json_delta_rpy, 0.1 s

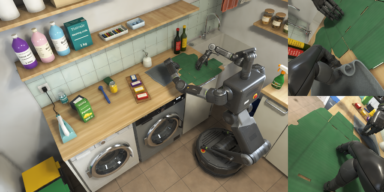R 545 -158 15, 1 2 -100, -1 100 2, 96, tips 15 -10 122, 21 106 124, 4 107 125, -13 107 122, -28 104 102. L 657 116 29, 24 -3 -97, 0 100 -3, 0, tips 15 -32 124, 24 -48 125, 3 -45 124, -10 -43 56, -22 -41 51. Base. Camera -590 1220 1401, 61 -35 -72, -56 -82 -8

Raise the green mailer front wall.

{"left": {"position": {"x": 1.7, "y": 8.1, "z": 2.0}}}
